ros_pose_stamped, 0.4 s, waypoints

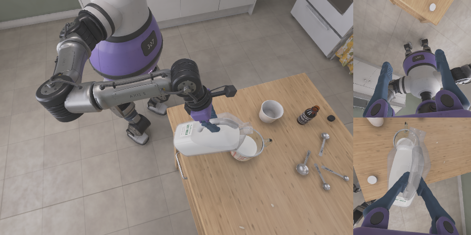R 626 -315 241, 47 8 -88, 34 -93 10, 8. L 379 3 483, 0 0 -100, 0 -100 0, 100. Camera 666 -609 814, -24 40 -88, 87 50 -1
right_pose: {position: {x: 0.6263, y: -0.3152, z: 0.2409}, orientation: {x: 0.952, y: 0.182, z: 0.245, w: 0.005}}
right_gripper: {position: 0.0076}
left_pose: {position: {x: 0.3787, y: 0.0033, z: 0.4832}, orientation: {x: 1.000, y: 0.001, z: -0.001, w: 0.000}}
left_gripper: {position: 0.1000}

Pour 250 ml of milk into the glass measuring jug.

right_pose: {position: {x: 0.6075, y: -0.3303, z: 0.2524}, orientation: {x: 0.928, y: 0.111, z: 0.354, w: 0.001}}
right_gripper: {position: 0.0002}
left_pose: {position: {x: 0.3768, y: 0.0040, z: 0.4840}, orientation: {x: 1.000, y: 0.000, z: 0.000, w: 0.000}}
